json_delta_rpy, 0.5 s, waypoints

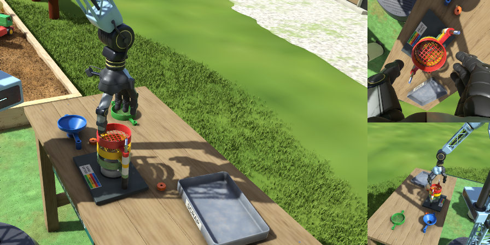R 394 405 1007, 0 0 -100, -20 98 0, 125, tips 0 -75 176, 30 73 178, 0 73 178, -30 73 178. Base. Camera 1096 -392 1652, -41 75 -52, 83 54 12

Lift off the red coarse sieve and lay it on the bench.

{"arm": {"position": {"x": 0.3, "y": -0.2, "z": -64.3}, "rotation": {"roll": 0.0, "pitch": 0.0, "yaw": 0.5}, "grip": 0.72, "thumb": {"thumb_x": 0.0, "thumb_y": 9.2, "thumb_z": 0.0}, "index": {"index_x": 0.0, "index_y": -8.2, "index_z": 0.0}, "middle": {"middle_x": 0.0, "middle_y": -10.4, "middle_z": 0.1}, "ring": {"ring_x": 0.0, "ring_y": -8.1, "ring_z": 0.0}}}
